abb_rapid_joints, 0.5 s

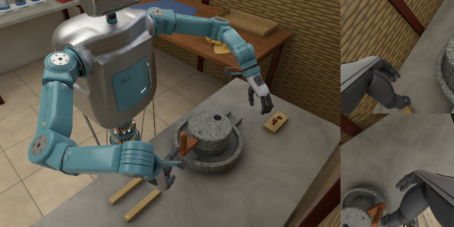R joints 77 45 -47 76 96 -105 110, 537 -237 268, -16 89 -43, 8 -42 -90, 77, tips 15 1 124, 21 92 125, 4 93 125. L joints 78 51 -71 98 55 -57 25, 607 241 185, 15 6 -99, -91 40 -12, 51, tips 15 -14 125, 21 -80 125, 4 -80 126. Torso joints 292. Base. Camera 788 -561 863, -45 57 -69, 79 61 -1
T_ROB_R: MoveAbsJ [77.4,45.0,-47.0,76.1,95.7,-104.5,109.8], vmax, fine, tool0;
T_ROB_R: g_MoveTo 76.6;
T_ROB_R: Set_thumb [14.9,0.9,124.1];
T_ROB_R: Set_index [20.8,92.2,125.4];
T_ROB_R: Set_middle [4.4,92.9,125.1];
T_ROB_L: MoveAbsJ [78.2,51.3,-70.9,98.2,55.3,-56.9,24.7], vmax, fine, tool0;
T_ROB_L: g_MoveTo 50.8;
T_ROB_L: Set_thumb [14.7,-13.9,124.6];
T_ROB_L: Set_index [21.1,-79.7,125.3];
T_ROB_L: Set_middle [4.0,-79.7,125.6];
Set_torso [291.7];
Set_base [0.0,0.0,0.0];

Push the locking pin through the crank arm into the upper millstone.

T_ROB_R: MoveAbsJ [77.3,45.0,-47.0,76.1,95.7,-104.5,109.8], vmax, fine, tool0;
T_ROB_R: g_MoveTo 76.4;
T_ROB_R: Set_thumb [15.0,1.7,124.1];
T_ROB_R: Set_index [20.9,91.9,125.5];
T_ROB_R: Set_middle [4.3,92.7,125.1];
T_ROB_L: MoveAbsJ [78.3,49.7,-75.0,75.1,63.3,-45.6,-6.3], vmax, fine, tool0;
T_ROB_L: g_MoveTo 51.5;
T_ROB_L: Set_thumb [14.8,-13.0,124.6];
T_ROB_L: Set_index [21.0,-80.2,125.3];
T_ROB_L: Set_middle [4.1,-79.8,125.6];
Set_base [0.1,0.0,0.0];
